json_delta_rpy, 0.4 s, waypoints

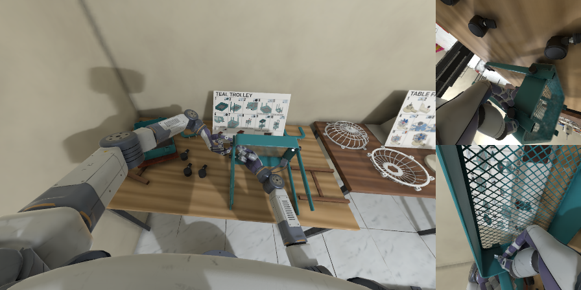R 578 -55 146, 30 84 45, 87 -5 -48, 0, tips 17 39 124, 16 52 126, 7 45 65, -10 42 57, -21 41 52. L 584 -11 161, 0 -100 0, 76 0 65, 26, tips 15 -26 125, 23 -67 125, 6 -68 126, -10 -40 66, -21 -39 59. Base. Head 5 49. Camera 127 7 678, 65 5 -76, 8 -100 0

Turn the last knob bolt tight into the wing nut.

{"right": {"position": {"x": 0.3, "y": -0.2, "z": 0.3}, "thumb": {"thumb_x": 1.4, "thumb_y": 6.6, "thumb_z": -2.0}, "index": {"index_x": 0.9, "index_y": -7.8, "index_z": -2.8}, "middle": {"middle_x": 0.0, "middle_y": 0.0, "middle_z": 0.1}, "ring": {"ring_x": -0.1, "ring_y": 0.0, "ring_z": -0.2}, "little": {"little_x": -0.4, "little_y": 0.3, "little_z": -0.5}}, "left": {"position": {"x": -0.2, "y": -0.6, "z": 0.1}, "rotation": {"roll": -0.1, "pitch": -0.1, "yaw": 0.0}, "grip": 0.02, "thumb": {"thumb_x": 0.0, "thumb_y": -10.0, "thumb_z": 0.1}, "index": {"index_x": 0.0, "index_y": 6.0, "index_z": 0.1}, "middle": {"middle_x": 0.0, "middle_y": 9.6, "middle_z": 0.1}, "ring": {"ring_x": 0.0, "ring_y": 0.0, "ring_z": -0.1}, "little": {"little_x": 0.5, "little_y": -0.1, "little_z": -0.7}}, "base": {"forward": 0.0, "left": -0.2, "turn_left": 0.0}, "head": {"pan": 0.1, "tilt": 0.0}}
